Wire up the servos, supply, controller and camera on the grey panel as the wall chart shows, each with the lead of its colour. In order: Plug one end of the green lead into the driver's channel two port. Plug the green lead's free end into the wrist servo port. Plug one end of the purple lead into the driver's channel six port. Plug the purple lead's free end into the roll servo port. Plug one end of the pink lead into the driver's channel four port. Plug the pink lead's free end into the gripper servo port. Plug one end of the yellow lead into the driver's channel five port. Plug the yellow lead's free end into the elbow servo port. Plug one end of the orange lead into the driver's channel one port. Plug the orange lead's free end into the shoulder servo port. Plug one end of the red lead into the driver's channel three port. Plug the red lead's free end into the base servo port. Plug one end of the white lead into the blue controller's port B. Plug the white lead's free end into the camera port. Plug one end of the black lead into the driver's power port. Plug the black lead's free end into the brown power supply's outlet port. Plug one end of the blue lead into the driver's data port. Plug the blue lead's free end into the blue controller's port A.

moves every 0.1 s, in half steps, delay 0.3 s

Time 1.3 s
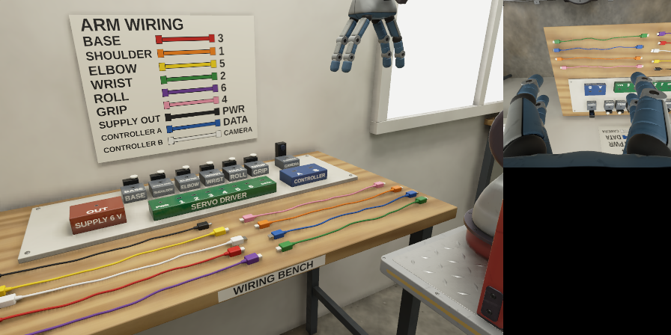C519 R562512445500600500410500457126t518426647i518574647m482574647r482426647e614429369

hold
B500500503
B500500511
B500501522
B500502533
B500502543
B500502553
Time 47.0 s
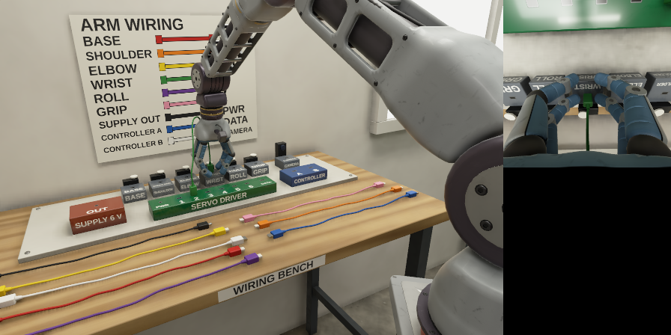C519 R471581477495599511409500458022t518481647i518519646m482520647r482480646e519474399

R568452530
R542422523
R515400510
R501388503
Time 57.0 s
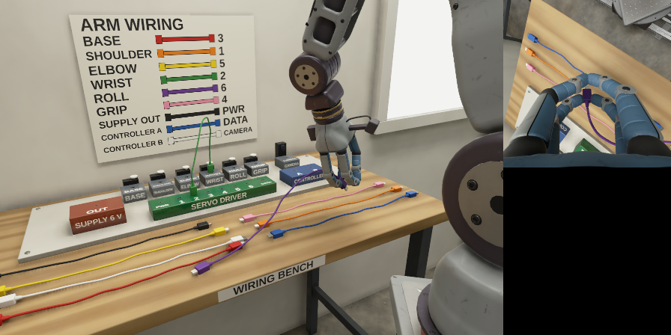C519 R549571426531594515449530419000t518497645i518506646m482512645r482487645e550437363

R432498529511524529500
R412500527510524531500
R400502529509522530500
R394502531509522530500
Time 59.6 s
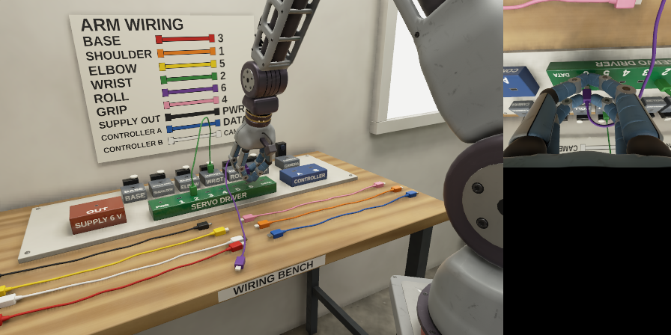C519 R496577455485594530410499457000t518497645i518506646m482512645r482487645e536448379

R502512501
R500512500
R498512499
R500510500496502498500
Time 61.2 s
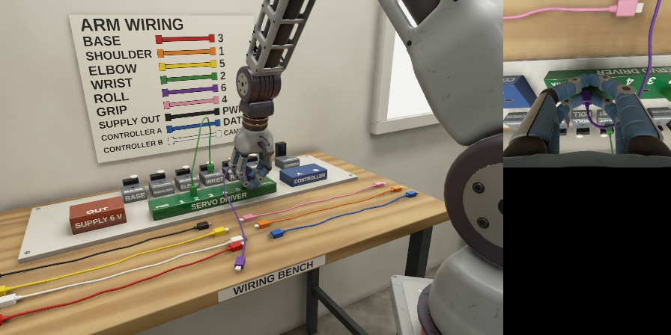C519 R496582455490597520409499458000t518497645i518506646m482512645r482487644e534452384

Rm500461474
hold
hold
hold
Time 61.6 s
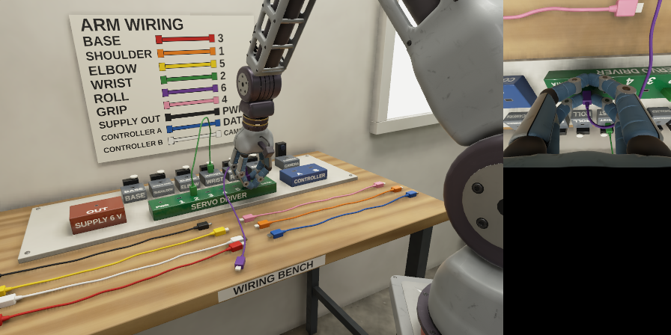C519 R496581455490597520409499458000t518497645i518506645m482512645r482487645e534452384

R500500500500500500500
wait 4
Rt500522485i500467476m500465478r500535479
Rt500507494i500484490m500481490r500519491
Rt500490501i500505500m500500499r500501500
Rt500485501i500513501m500506501r500495501
Ri500513502m500507501r500494502
Rr500494501
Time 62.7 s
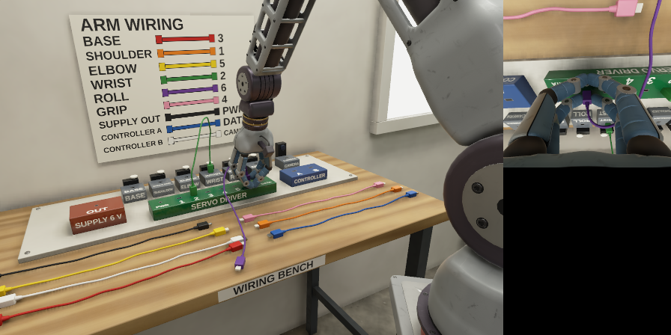C519 R496581455490597520409499458000t518495645i518506645m482513646r482487645e534452384

Rt500498501m500503501r500497501
Rm500500501r500499500
R505498491498500499500m500499500r500501500
R513496473496500498500
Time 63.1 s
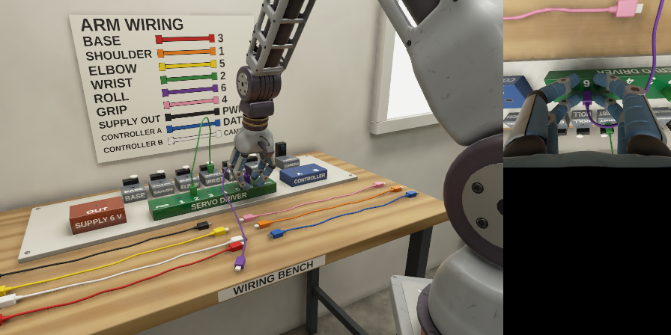C519 R496581455490597520409499458020t518482646i518518646m482519646r482481647e534452384

R521490454
R526484441498500499500
R520472434490502497500t500498500i500502500m500502500r500499500
R507456433478506495500t500500499i500500501m500501500r500501500
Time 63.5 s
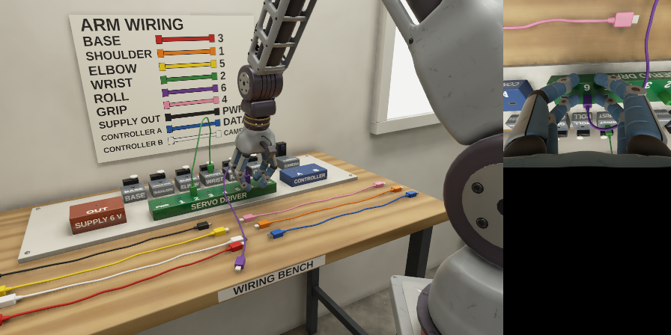C519 R498581451490598519409499458021t518482647i518518646m482518647r482481647e534451383

R493448439467510493500t500497500i500503500m500503500r500497500
R481450446464512491500t500500499i500501500m500501500r500499500
R475460450462512490500t500497500i500503500m500503500r500497500
R472470451461512492500t500499500i500501500m500501500r500499500
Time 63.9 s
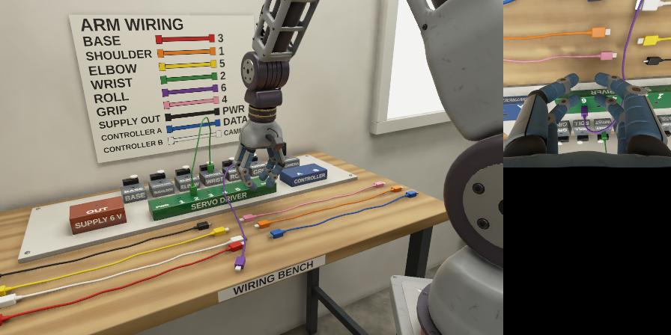C519 R501574438493599510408497460023t518481646i518519647m482519647r482481647e538444374

R472480451463512493500t500497500i500502500m500502500r500498500
R472486448463512493500
R471490445463512493500t500499500
R472492448463512493500
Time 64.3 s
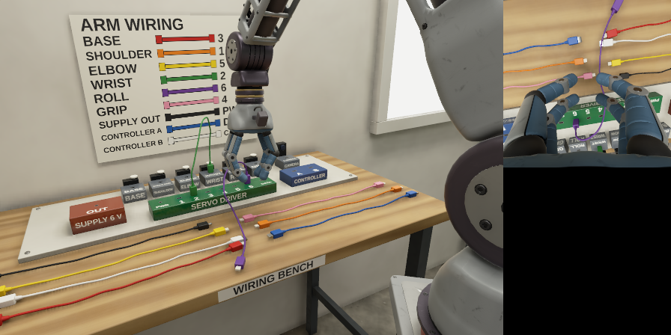C519 R496566426498599484405494470027t518479646i518521647m482522647r482479647e536444373

R472496448464512491500
R472500448462510490500
R471504445463510493500
R473506446463512493500
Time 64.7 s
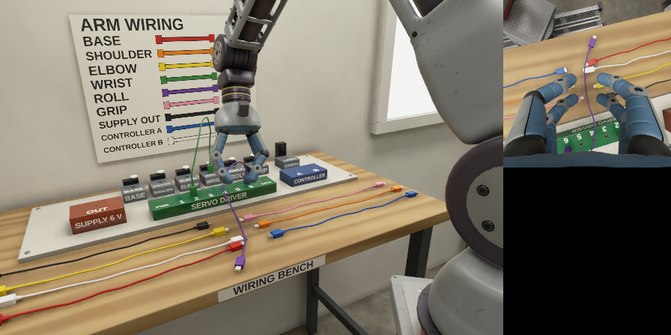C519 R490564414501591460402492480029t518477646i518523647m482523647r482478647e532448376

R474512447463512493500
R476520448464512491500
R478526449465512492500
R481532451467512493500
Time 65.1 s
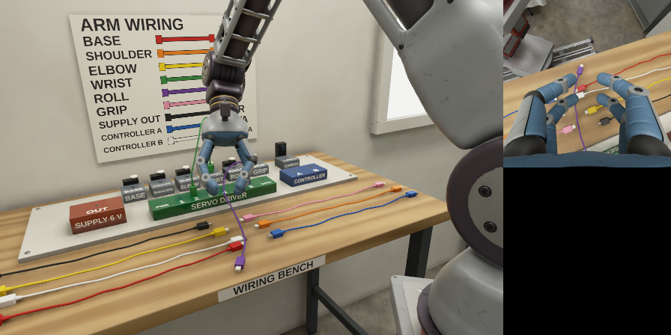C519 R484564402502578437401494490029t518477646i518523647m482523647r482477647e526453381

R486538458471510495500
R491542466475508495500
R495538477481506497500
R497530485488504498500
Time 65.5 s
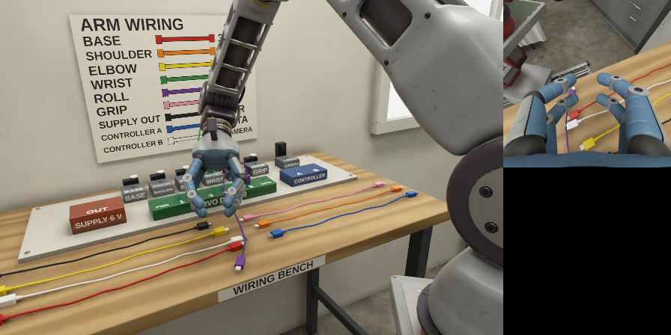C519 R480570391500560420400499499029t518477646i518523647m482523647r482477647e520462388

R499518490494502499500
hold
hold
hold
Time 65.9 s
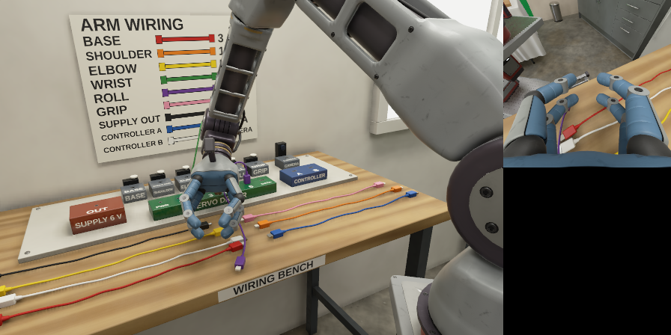C519 R479576387498550414400501503029t518477646i518523647m482523647r482477647e515469393

hold
R517500502500502500500
R533500502502504501500
R546500503502504501500
R549502502502504501500
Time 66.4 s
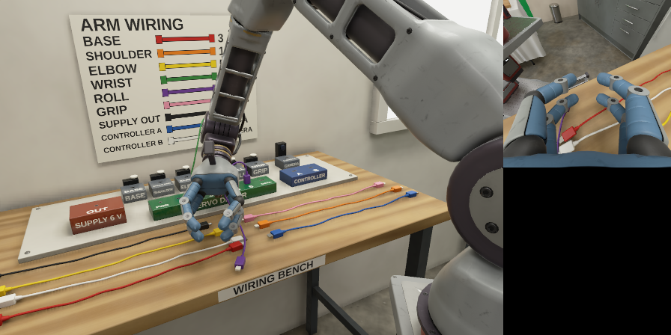C519 R479577386498550413400501503029t518477646i518523647m482523647r482477647e515470393

R542502503502504501500
R529500502
R513502501
hold
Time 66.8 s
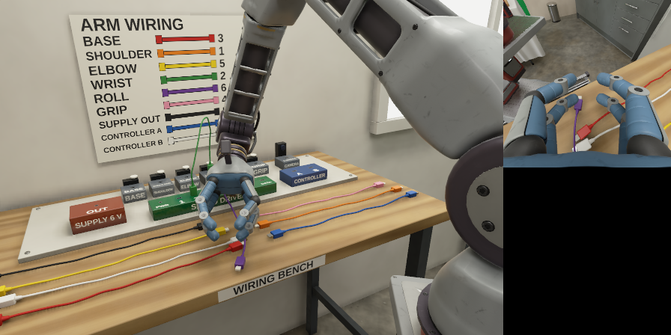C519 R487577387495551414400500506029t518477646i518523647m482523647r482477647e520468394

hold
hold
hold
R501510498500506500500i500499500m500499500r500502500
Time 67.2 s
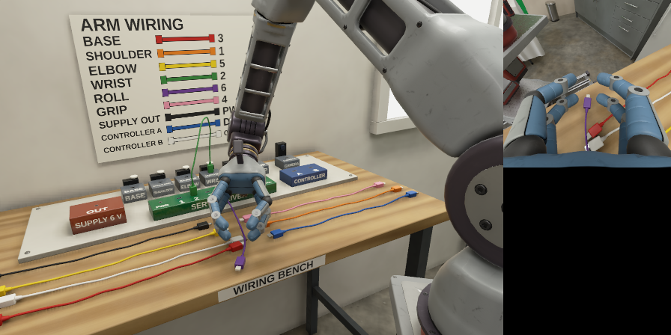C519 R491577387494551414400500507029t518477646i518523647m482523647r482477647e523466395

R503522499500510500500t500505499i500492498m500492498r500509498
R503532499500512500500t500501500i500499500m500499500r500501500
R503538499500512500500t500503499i500495498m500495498r500505498
R501538498500510500500t500499501i500503501m500503501r500497501
R501534498503506499500i500502501m500502501
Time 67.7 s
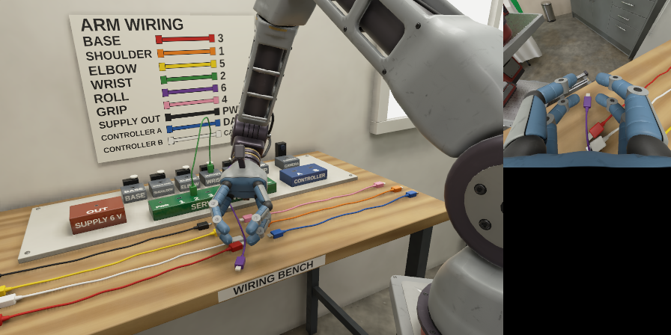C519 R491580387490551415401500511024t518479646i518519646m482519646r482482646e523467396

R500524500503504499500
R500516500r500498500
R500508500
hold
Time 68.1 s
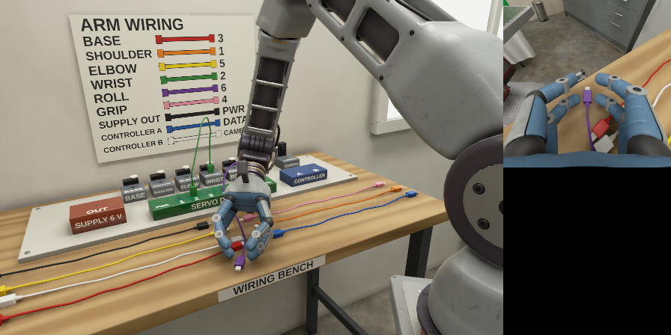C519 R491588386485552416402500517025t518479647i518520646m482520646r482480647e523471399

Rt500502500i500498500m500498500r500502500
Rt500506500i500495500m500495500r500505500
Ri500495500m500495500
Rt500506500i500495500m500495500r500505500
Rt500506500i500494500m500495500r500505500
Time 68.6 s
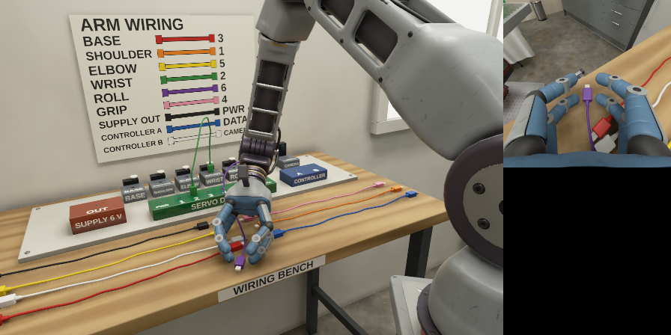C519 R491589386485552416402500518025t518479647i518521647m482521647r482479646e523472400

Rt500506500i500494500m500495500r500505500
Rt500506500i500494500m500499500r500501500
Rt500506500i500494500
Rt500505500i500494500r500500499
